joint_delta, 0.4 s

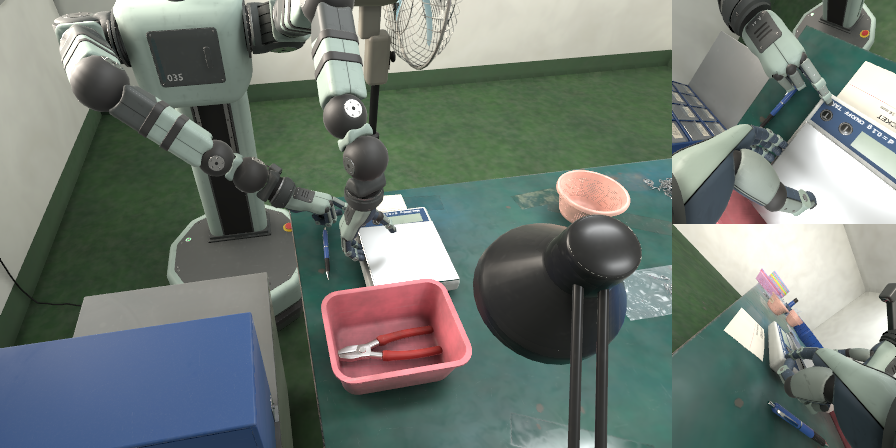R joints 100 -15 47 78 -6 12 -60, 456 260 166, 13 36 -92, 32 87 38, 0, tips 27 65 80, 24 96 100, 5 34 54, -9 31 49. L joints 124 14 8 72 23 -50 -117, 561 329 221, 2 61 -80, 3 80 61, 62, tips 13 -2 104, 18 -77 105, 4 -77 105, -11 -77 102. Torso joints 610. Camera 1115 157 829, -70 12 -70, 17 98 0

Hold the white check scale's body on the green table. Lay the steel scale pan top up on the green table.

R499493497493516490505500t500501501i498482506m500499500r500500500 L493375459521572551542497t500500500i500503500m499503500r500500500
